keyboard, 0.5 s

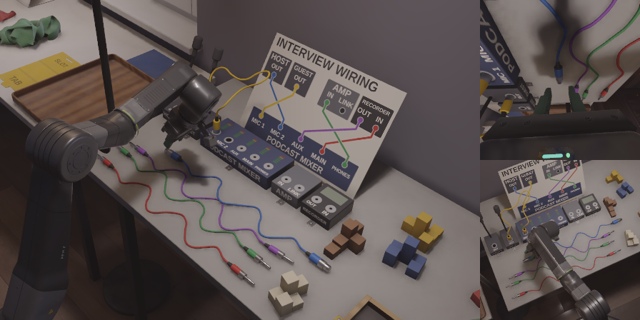R -146 906 1145, -37 86 35, -66 2 -75, 33. Base. Camera 974, 2 65 76, 100 -4 0

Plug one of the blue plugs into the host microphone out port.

> f3 w1 e1 j1
